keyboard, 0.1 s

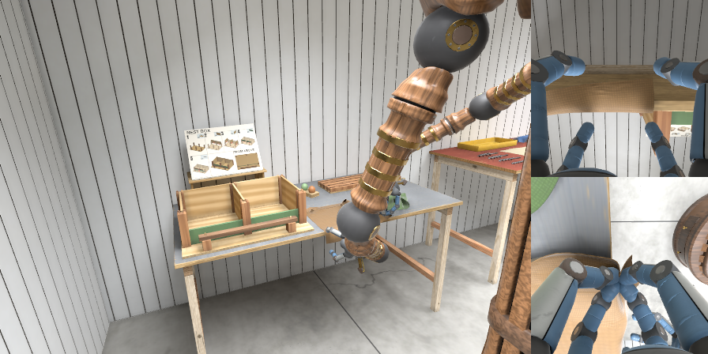R 552 644 1346, 0 100 0, -47 0 -88, 2, tips 0 -12 173, 11 0 172, 1 9 172, -9 -2 171. L 305 710 1230, -27 31 91, -61 68 -41, 123, tips 0 71 179, 72 0 179, 0 -71 179, -71 0 179. Base. Camera 683, -2 30 96, 100 7 0

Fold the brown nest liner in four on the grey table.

R> x2 L> d1 w2
